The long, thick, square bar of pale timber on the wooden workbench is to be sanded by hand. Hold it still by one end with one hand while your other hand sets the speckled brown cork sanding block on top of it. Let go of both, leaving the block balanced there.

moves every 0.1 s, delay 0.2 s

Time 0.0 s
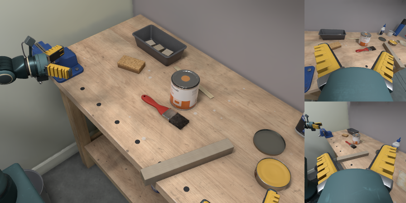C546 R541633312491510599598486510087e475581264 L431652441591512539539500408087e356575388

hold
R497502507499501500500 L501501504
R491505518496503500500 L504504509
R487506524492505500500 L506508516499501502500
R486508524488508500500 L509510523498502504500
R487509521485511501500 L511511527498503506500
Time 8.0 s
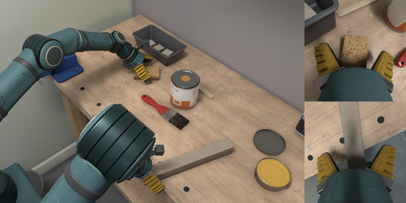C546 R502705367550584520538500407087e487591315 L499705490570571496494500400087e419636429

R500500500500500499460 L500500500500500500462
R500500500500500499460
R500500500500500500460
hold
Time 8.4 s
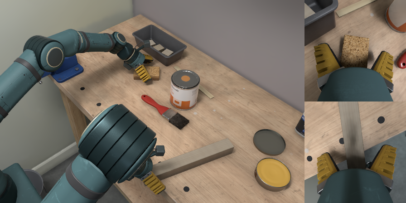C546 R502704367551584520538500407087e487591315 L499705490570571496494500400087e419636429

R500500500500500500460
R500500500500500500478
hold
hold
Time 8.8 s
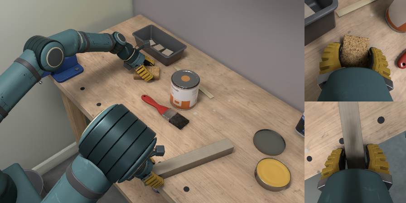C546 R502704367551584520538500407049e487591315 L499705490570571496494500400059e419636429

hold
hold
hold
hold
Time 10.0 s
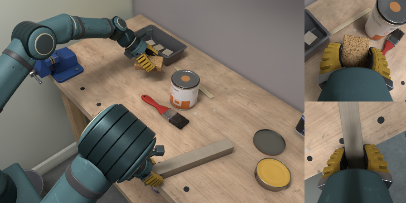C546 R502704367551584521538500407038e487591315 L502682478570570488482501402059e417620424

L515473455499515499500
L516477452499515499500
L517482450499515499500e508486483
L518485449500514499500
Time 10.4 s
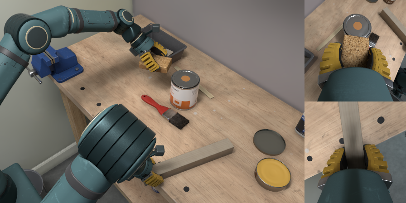C546 R502704367551584521538500407038e487591315 L508669460568568472461500408059e417611418

L518490448500514500500
L517493449499515500500
L517498448499515500500
L517501448500514500500
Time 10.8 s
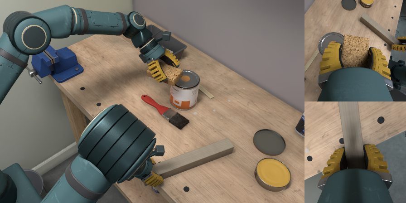C546 R502704367551584521538500407038e487591315 L516663437560568457442500419059e421605411

L517505447501514501500
L518509448501514501500
L518514450501514501500
L517517451501514501500
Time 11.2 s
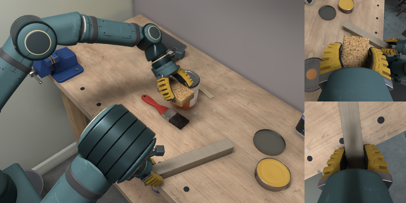C546 R502704367551584521538500407038e487591315 L523664414549568446426500433059e426605405

L516521454501514501500
L516527455501514501500
L515533458501512501500
L513536464502510501500
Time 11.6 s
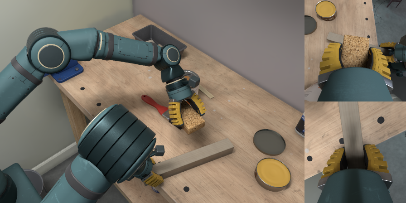C546 R502704367551584521538500407038e487591315 L530673393535570437413500451059e436610398

L510534473501506500500
L507527482
L503515491500500500500
R500501500 L501505497
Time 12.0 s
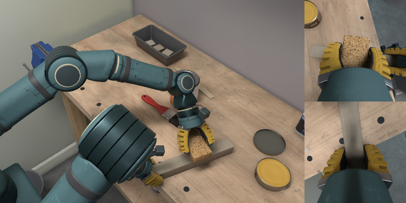C546 R502704367551584521538500407038e487591315 L535687379527571435408500462059e446620393

hold
hold
L500505501
L500510501500500499500
L500512500
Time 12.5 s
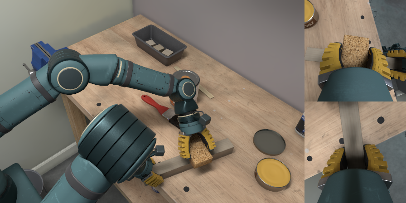C546 R502704367551584521538500407038e487591315 L536690377526571435408500462059e447622392

L500510500
L500507500
L500505500500500500525
hold
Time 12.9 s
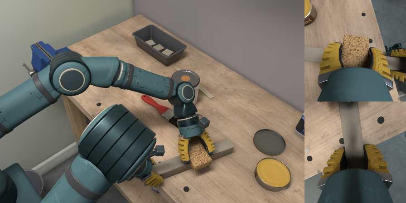C546 R502704367551584521538500407038e487591315 L536694377527571435408500462059e448624393

hold
hold
hold
hold
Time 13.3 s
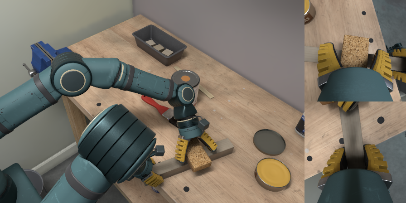C546 R502704367551584521538500407038e487591315 L536695377527571435408500462086e448624393

hold
hold
R500501500500500500540 L499491504
R500501500500500500540 L497480508
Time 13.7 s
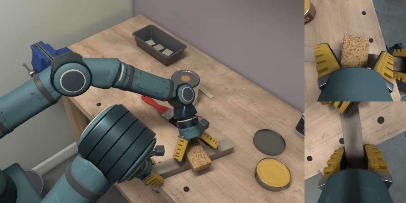C546 R502704367551584521538500407038e487591315 L536695377527571435408500462087e448624393

R500501500500500500540 L495469512
R500500500500500500540 L494463514
R500500500500500500525 L494459515
L494460515
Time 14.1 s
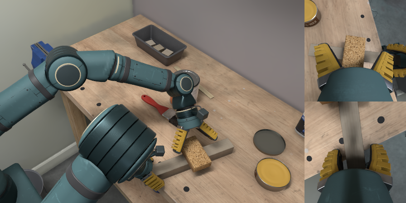C546 R502705367551584521538500407075e487591315 L534685381527571435408500462087e446620394

L495467512
R500498500 L496477509
R497487499 L498488505
R493474498
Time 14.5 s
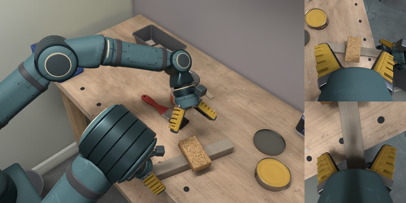C546 R502704367551584521538500407087e487591315 L532669387527571435408500462087e440612395

R489461496
R487455494
R488460495
R492470497
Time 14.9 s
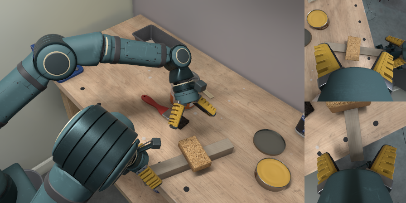C546 R498691366551584521538500408087e481584308 L532668388527571435408500462087e440612395

R497484499
R499495500
hold
hold
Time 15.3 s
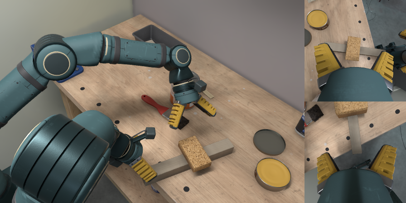C546 R495680364551584521538500408087e473577298 L532668388527571435408500462087e440612395

hold
hold
hold
hold
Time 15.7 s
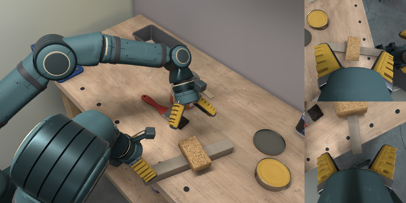C546 R495681365551584521538500408087e473577298 L532668388527571435408500462087e440612395

hold
hold
hold
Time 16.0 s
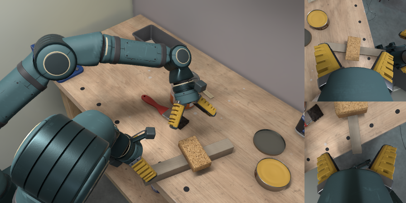C546 R495681365551584521538500407087e473577298 L532668388527571435408500462087e440612395

hold
hold
hold
hold
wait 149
done
